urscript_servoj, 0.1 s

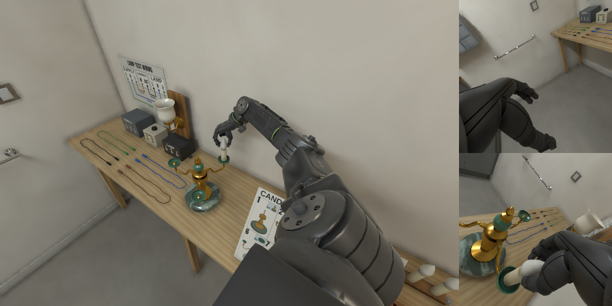R joints 36 60 -18 50 87 -68 -55, 520 -570 1070, -2 0 -100, 91 40 -1, 24, tips 13 19 104, 21 56 105, 4 56 105, -9 36 47, -19 35 42. L joints 3 96 -31 132 45 -31 70, 402 301 1098, 0 -28 -96, -100 -1 0, 65, tips 13 -1 104, 20 -78 106, 5 -78 105, -8 -34 55, -18 -33 50. Torso joints 916. Base. Head -53 41. Camera 102 -66 1595, 46 -60 -66, -79 -61 0
servoj([0.6307, 1.0480, -0.3162, 0.8726, 1.5267, -1.1880, -0.9667]) # right
rq_move(179) # right
set_thumb([0.013, 0.019, 0.104]) # right
set_index([0.021, 0.056, 0.105]) # right
set_middle([0.004, 0.056, 0.105]) # right
set_ring([-0.009, 0.036, 0.047]) # right
set_little([-0.019, 0.035, 0.042]) # right
servoj([0.0523, 1.6774, -0.5488, 2.2957, 0.7843, -0.5416, 1.2298]) # left
rq_move(49) # left
set_thumb([0.013, -0.001, 0.104]) # left
set_index([0.020, -0.078, 0.106]) # left
set_middle([0.005, -0.078, 0.105]) # left
set_ring([-0.008, -0.034, 0.055]) # left
set_little([-0.018, -0.033, 0.050]) # left
set_torso([0.916])
set_base([0.000, 0.000, 0.0000])
set_head([-0.9185, 0.7208])

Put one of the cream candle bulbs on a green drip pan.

servoj([0.6408, 1.0412, -0.3234, 0.8608, 1.5183, -1.1893, -0.9700]) # right
rq_move(226) # right
set_thumb([0.015, 0.035, 0.101]) # right
set_index([0.020, 0.050, 0.104]) # right
set_middle([0.004, 0.050, 0.104]) # right
set_little([-0.018, 0.035, 0.042]) # right
servoj([0.0518, 1.6729, -0.5442, 2.2946, 0.7900, -0.5471, 1.2235]) # left
set_thumb([0.013, -0.001, 0.105]) # left
set_index([0.020, -0.077, 0.105]) # left
set_ring([-0.009, -0.034, 0.055]) # left
set_little([-0.017, -0.033, 0.050]) # left
set_base([0.000, 0.000, -0.0003])
